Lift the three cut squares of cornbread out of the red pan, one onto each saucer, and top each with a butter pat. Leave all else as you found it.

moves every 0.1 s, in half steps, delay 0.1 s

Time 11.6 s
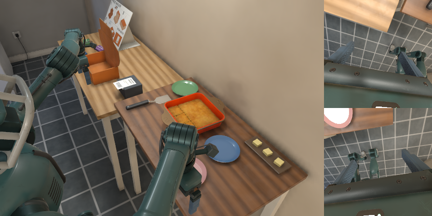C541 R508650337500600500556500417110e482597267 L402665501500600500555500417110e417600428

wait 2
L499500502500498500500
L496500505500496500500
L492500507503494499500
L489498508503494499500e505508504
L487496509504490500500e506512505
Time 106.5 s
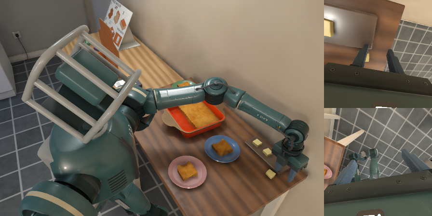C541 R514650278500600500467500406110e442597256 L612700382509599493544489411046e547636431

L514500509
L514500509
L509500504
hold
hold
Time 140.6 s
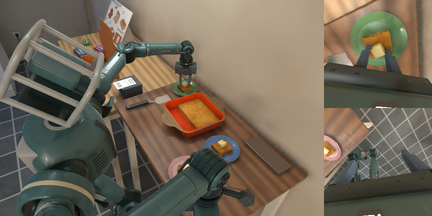C541 R520650318500600500503500400110e461598272 L530695526500600500597500475036e456635511

L500500500500588500500
L500500500500590500500
L500502500500578500500
L498502499500558500500
L497504501500536500500
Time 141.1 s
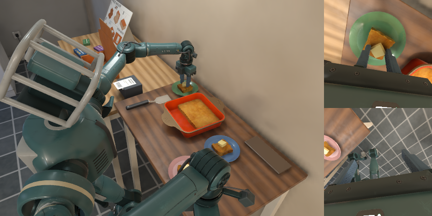C541 R520650318500600500503500400110e461598272 L530695526500600500553500415036e456637511

hold
L500500500500502500510
hold
hold
hold
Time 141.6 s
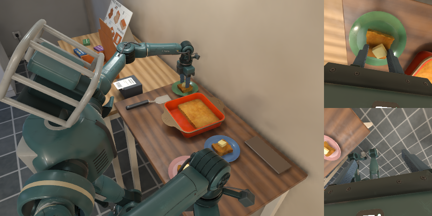C541 R520650318500600500503500400110e461598272 L529695526500600500544500410046e456637511

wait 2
L499498502513500506500
L498494504524500511500
L501492503529500514500e521480488
L498492504531500514500
L498492504531500514500
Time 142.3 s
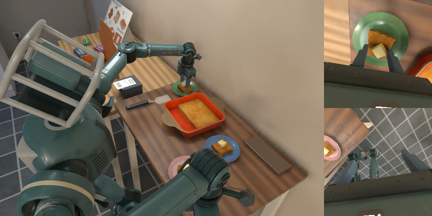C541 R520650318500600500503500400110e461598272 L529694527492598516543518411046e459634509

L498494504528500515500
L499496502517500510500
L501488498
L503432488
L508378482
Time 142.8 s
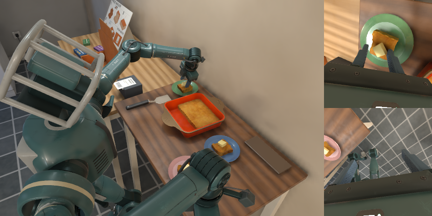C541 R520650318500600500503500400110e461598272 L529691527484593532540536416046e463631507

L508400484
hold
L499500502
L499502502
hold
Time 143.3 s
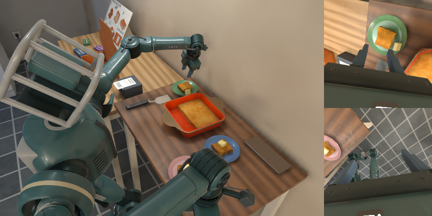C541 R520650318500600500503500400110e461598272 L530675525484593532541536416046e463627506

hold
L499506502496484498536
L498510504493470497500
L496512503494462495500
L496514503494462495500
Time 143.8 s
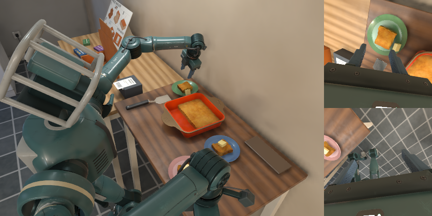C541 R520650318500600500503500400110e461598272 L530676525482595527553532421066e465628505

L498514504494462495500
L499512502494462495500
L499512502494462493500
L499512502495464491500
L498514504495462491500
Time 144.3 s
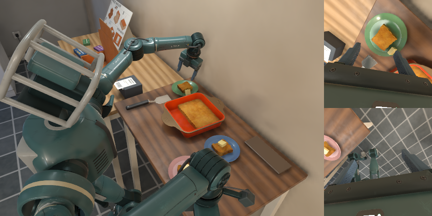C541 R520650318500600500503500400110e461598272 L529680526480597515579525443082e466630505

L499514502495462491500e498500504
L500514500495464491500
L499512502497464492500
L501514503497462492500
L501514503497462492500
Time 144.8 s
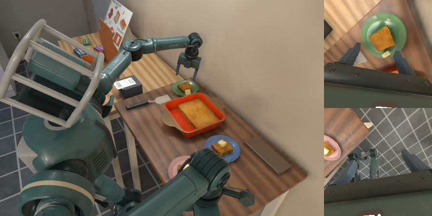C541 R520650318500600500503500400110e461597272 L529683526484599505595517473082e464631506

L502514501499462493500
L502512501500464491500
L502512501500464491500
L501514503500462491500
L502514501500462491500
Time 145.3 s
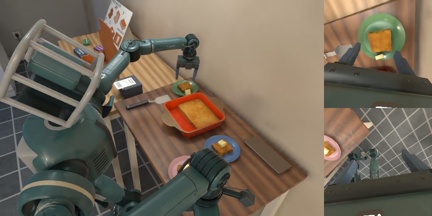C541 R520650318500600500503500400110e461598272 L530687527491600499599509507082e461633509

L501514503502462490500
L501512503502462490500
L501516503502466492500
L502532501503476495500
L502550501501488498500
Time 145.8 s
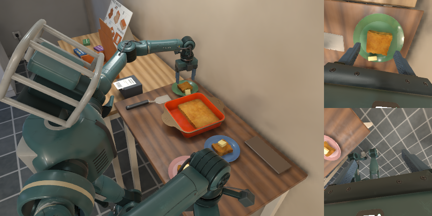C541 R520650318500600500503500400110e461597272 L530691527499600499592501539082e457635511

L501554503
L499544502500500500500
L500524500
hold
hold
